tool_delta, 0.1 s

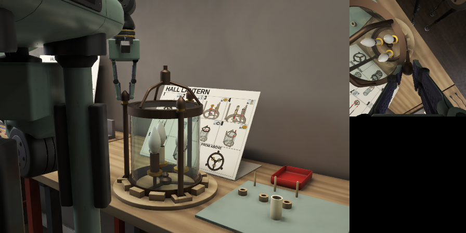R -141 92 900, 0 100 0, -98 0 -20, 23. Base. Camera 367, 0 18 98, 100 0 0

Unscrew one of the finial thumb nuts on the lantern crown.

R500500500500500442495 B500500500
